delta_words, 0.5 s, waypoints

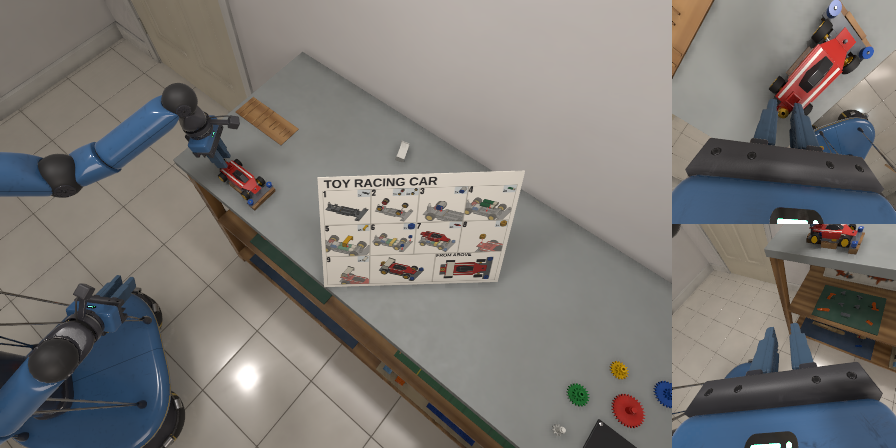R -491 903 286, 11 58 81, 99 0 -13, 20. L -321 942 642, 17 99 -2, -15 0 -99, 22. Base. Camera 1002, -2 90 43, 100 2 0

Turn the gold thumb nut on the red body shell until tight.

R left 1 L left 2 down 1 tipaway 1 tipleft 9 B500500500
